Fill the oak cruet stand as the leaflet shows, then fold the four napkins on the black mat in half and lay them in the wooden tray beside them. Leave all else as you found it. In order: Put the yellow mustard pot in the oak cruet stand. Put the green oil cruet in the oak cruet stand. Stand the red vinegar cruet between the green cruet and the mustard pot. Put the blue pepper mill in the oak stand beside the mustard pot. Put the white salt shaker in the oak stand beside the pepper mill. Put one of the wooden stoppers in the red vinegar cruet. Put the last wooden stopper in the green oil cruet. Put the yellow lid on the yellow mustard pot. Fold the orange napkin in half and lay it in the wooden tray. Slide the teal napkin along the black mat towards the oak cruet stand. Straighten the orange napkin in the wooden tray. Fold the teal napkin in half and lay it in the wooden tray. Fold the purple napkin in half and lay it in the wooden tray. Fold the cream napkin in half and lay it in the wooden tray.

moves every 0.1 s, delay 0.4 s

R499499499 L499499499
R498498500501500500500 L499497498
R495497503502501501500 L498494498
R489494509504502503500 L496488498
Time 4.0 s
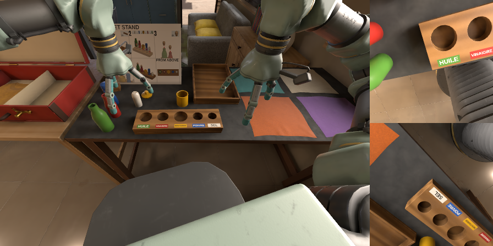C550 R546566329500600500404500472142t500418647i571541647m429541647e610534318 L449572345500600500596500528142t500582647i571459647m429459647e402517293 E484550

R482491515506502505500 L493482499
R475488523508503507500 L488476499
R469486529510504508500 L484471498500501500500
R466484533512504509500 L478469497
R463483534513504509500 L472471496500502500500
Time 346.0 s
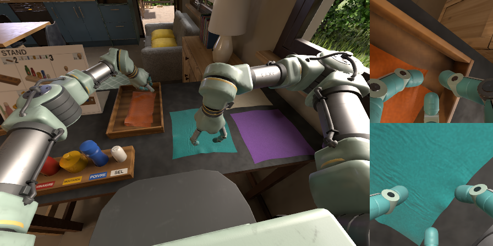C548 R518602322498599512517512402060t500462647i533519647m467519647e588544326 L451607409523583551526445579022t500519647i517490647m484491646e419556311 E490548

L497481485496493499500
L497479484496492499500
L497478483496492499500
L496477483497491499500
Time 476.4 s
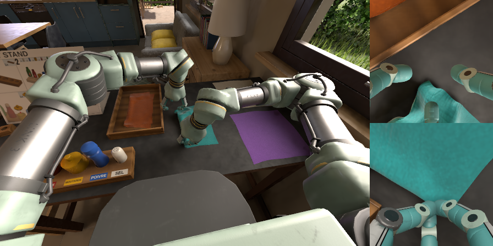C548 R498611328471594518511522403000t500499645i504508648m491501650e584555331 L483605377483595525487473595050t500533647i529483646m471484647e440536316 E490548

L521495502502500496500
L522496501502500496500
L522496501502500496500
L522495501502500496500
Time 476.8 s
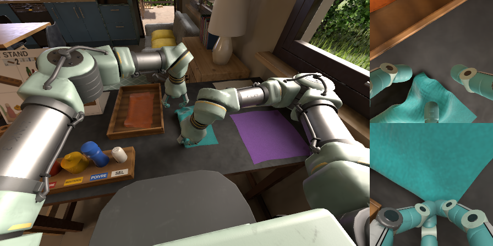C548 R499611329471594518511522403000t500499645i504508648m491501650e584555331 L487601378488596527486472595050t500533647i529483646m471484647e442535316 E490548

L520495501502500496500
L516496501502500497500
L511497500
hold
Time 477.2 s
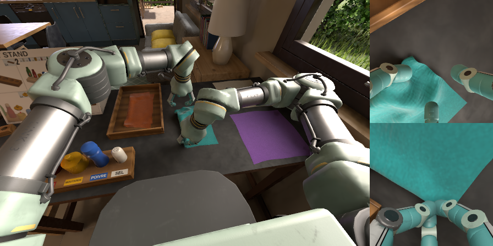C548 R498611328471594518511522403000t500499645i504508648m491501650e584555331 L494600379492595529484470594050t500533647i529483646m471484647e446536316 E490548

hold
hold
hold
hold
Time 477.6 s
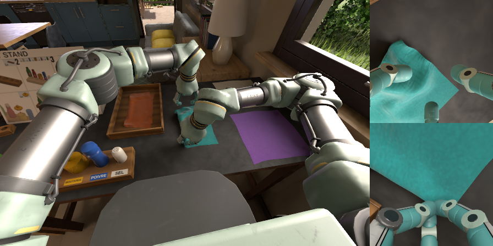C548 R498611328471594518511522403000t500499645i504508648m491501650e584555331 L500599379494595530484469594050t500533647i529483646m471484647e449536316 E490548

hold
L497499498
hold
hold
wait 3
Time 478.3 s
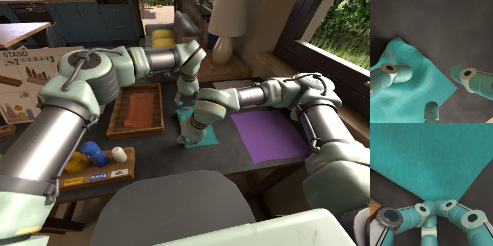C548 R498611328471594518511522403000t500499645i504508648m491501650e584555331 L500599379495595530484469594050t500533647i529483646m471484647e449536316 E490548

L499498499
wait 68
L498499498
L496499498
L493499498
L490498498
L488498498
L486498498
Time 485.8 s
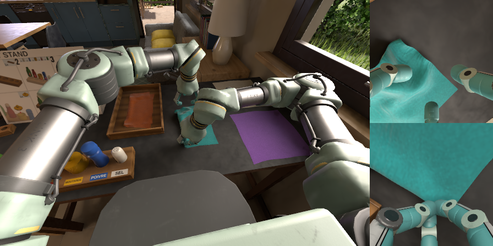C548 R498611328471594518511522403000t500499645i504508648m491501650e584555331 L499599379495595530484469594050t500533647i529483646m471484647e448536316 E490548

L484499498
L483499498
L484499498
L486498498
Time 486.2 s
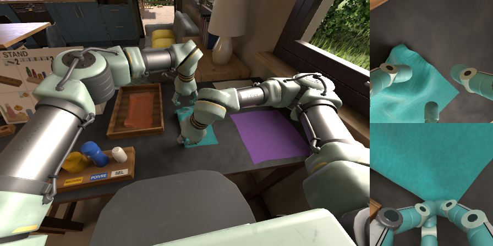C548 R498611328471594518511522403000t500499645i504508648m491501650e584555331 L496599379495595530483469594050t500533647i529483646m471484647e445536316 E490548

L490498498
L493498498
hold
hold
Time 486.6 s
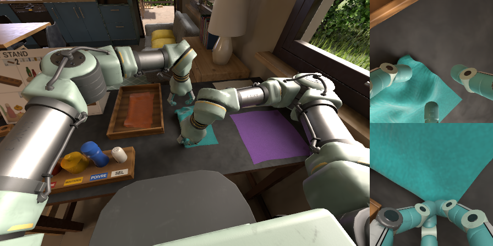C548 R498611328471594518511522403000t500499645i504508648m491501650e584555331 L491599379495595531483469594050t500533647i529483646m471484647e440535316 E490548

hold
L499499499
hold
hold
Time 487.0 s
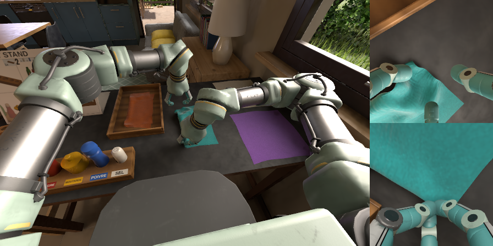C548 R499611328471594518511522403000t500499645i504508648m491501650e584555331 L489599379495595530484469594050t500533647i529483646m471484647e439535316 E490548

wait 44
R499498499
R499497499
R499494499
R499492499
R499491499
R499491498
R499492499
